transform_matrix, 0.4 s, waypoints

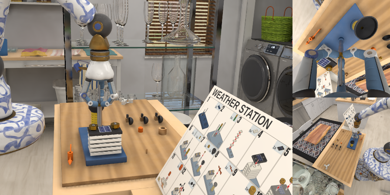R 410 -128 1027, -1 0 -100, 96 28 -1, 11, tips 0 -14 132, 12 6 132, -11 6 132. Base. Camera 281 -1132 1336, 26 93 -27, 96 -26 3
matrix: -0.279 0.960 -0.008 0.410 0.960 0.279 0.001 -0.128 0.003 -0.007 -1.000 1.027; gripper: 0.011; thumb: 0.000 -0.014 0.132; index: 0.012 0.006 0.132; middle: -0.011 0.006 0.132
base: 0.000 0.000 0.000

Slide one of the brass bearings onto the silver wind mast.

matrix: -0.279 0.960 -0.006 0.410 0.960 0.279 0.000 -0.128 0.002 -0.006 -1.000 1.025; gripper: 0.000; thumb: 0.000 -0.010 0.129; index: 0.007 0.002 0.129; middle: -0.007 0.001 0.129
